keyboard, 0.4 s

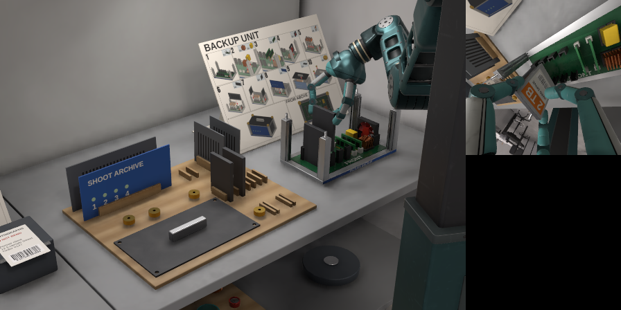R 233 685 1522, -32 91 -27, 90 21 -38, 52, tips 0 -45 152, 10 6 143, -41 24 152. Base. Camera 816, 0 46 89, 100 1 0

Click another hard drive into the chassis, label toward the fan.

> f8 x16 thumb 0 3 -1 index -1 -1 -1 middle 4 -2 -2
